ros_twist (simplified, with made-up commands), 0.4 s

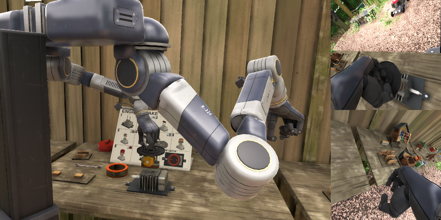R 433 -430 311, 0 0 -100, 94 -34 0, 11, tips 17 29 107, 18 66 108, 6 44 74, -10 40 66, -21 39 59. L 410 82 172, 0 1 -100, 27 96 1, 10, tips 18 -29 106, 18 -65 108, 6 -43 74, -10 -40 66, -21 -39 59. Base. Camera -352 -630 533, 77 62 -18, 63 -77 3

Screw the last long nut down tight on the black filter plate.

right_twist: {linear: {x: 0.000, y: 0.001, z: 0.000}, angular: {x: 0.00, y: 0.00, z: 0.00}}
right_gripper: {position: 0.011}
right_thumb: {thumb_x: 0.000, thumb_y: 0.000, thumb_z: 0.000}
right_index: {index_x: 0.000, index_y: 0.000, index_z: 0.000}
right_middle: {middle_x: 0.000, middle_y: 0.000, middle_z: 0.000}
right_ring: {ring_x: 0.000, ring_y: 0.000, ring_z: 0.000}
right_little: {little_x: 0.000, little_y: 0.000, little_z: 0.000}
left_twist: {linear: {x: 0.004, y: 0.005, z: 0.001}, angular: {x: 0.00, y: -0.01, z: 1.23}}
left_gripper: {position: 0.010}
left_thumb: {thumb_x: 0.000, thumb_y: 0.000, thumb_z: 0.000}
left_index: {index_x: 0.000, index_y: 0.000, index_z: 0.000}
left_middle: {middle_x: 0.000, middle_y: 0.000, middle_z: 0.000}
left_ring: {ring_x: 0.000, ring_y: 0.000, ring_z: 0.000}
left_little: {little_x: 0.000, little_y: 0.000, little_z: 0.000}
cmd_vel: {linear: {x: 0.000, y: 0.000}, angular: {z: 0.000}}
